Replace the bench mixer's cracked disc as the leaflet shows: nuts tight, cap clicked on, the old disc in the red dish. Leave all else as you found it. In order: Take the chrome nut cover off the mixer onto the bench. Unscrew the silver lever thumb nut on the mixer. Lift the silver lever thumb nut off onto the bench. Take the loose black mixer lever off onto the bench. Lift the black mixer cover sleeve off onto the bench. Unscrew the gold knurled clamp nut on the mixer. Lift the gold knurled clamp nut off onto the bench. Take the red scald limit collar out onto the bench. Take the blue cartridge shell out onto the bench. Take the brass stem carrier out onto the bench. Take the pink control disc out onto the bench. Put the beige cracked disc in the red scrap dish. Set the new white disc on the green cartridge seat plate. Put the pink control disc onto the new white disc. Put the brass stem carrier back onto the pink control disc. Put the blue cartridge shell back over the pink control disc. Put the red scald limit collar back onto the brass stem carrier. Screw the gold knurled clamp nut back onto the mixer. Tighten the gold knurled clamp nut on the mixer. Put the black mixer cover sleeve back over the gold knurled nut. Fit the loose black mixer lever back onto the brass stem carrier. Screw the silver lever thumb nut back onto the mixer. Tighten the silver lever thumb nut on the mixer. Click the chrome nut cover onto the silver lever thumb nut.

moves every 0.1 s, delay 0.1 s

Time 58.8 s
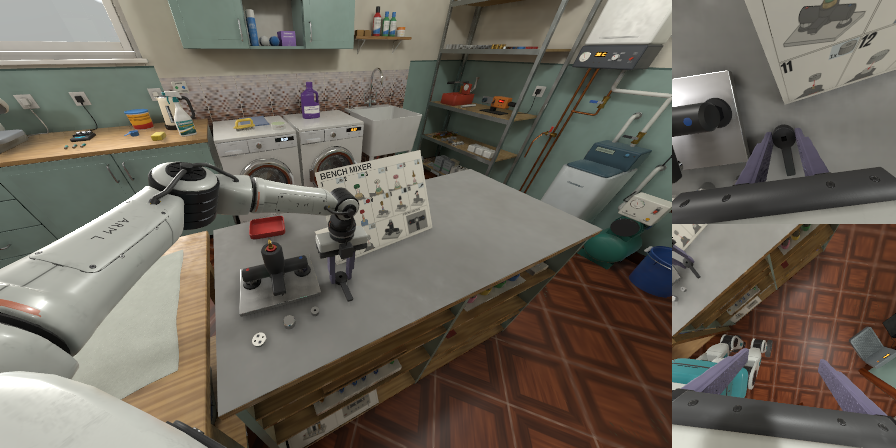C537 R599535249500600500592500462128e606486176 L506638360500600500595500531040e444544325 E522538

hold
hold
hold
hold
hold
L500490501
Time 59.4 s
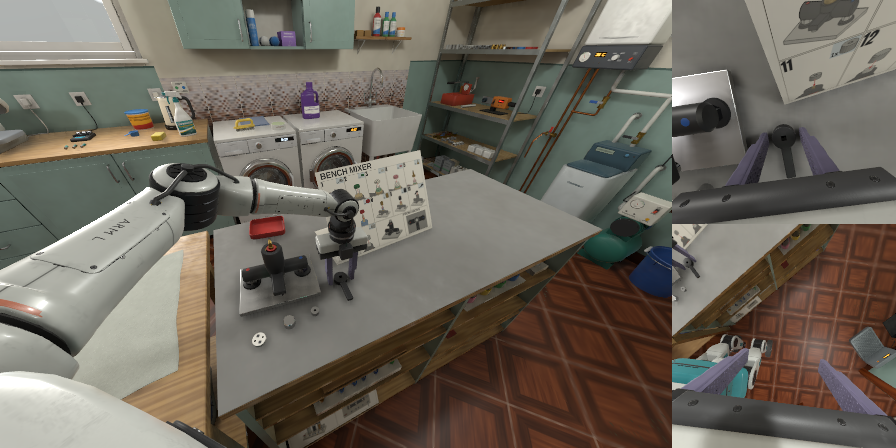C537 R599535249500600500592500462128e606486176 L506639360500600500595500531056e445545325 E522538

L499478500500500500518
L496465500
L490456500
L484452500e480474498
L477453500e476474496
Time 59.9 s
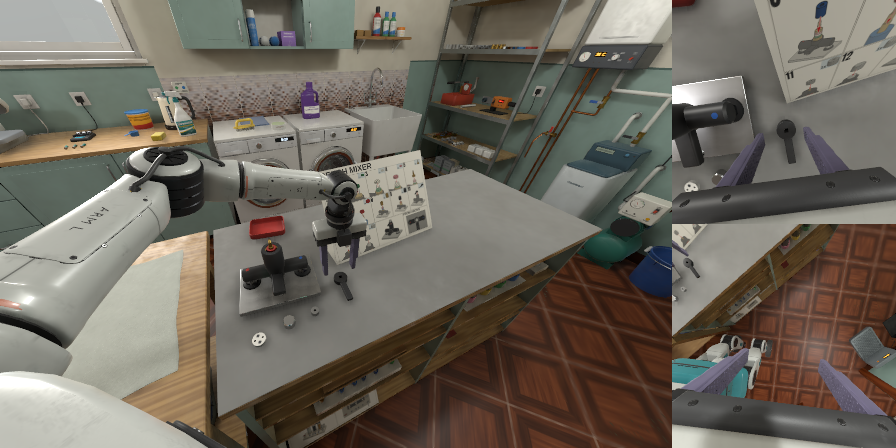C537 R599535248500600500592500462128e606486176 L503622360500600501595500531074e437534325 E522538

L471456500e470477493
L467460500e470481492
L462464500
L458467500
L455473500
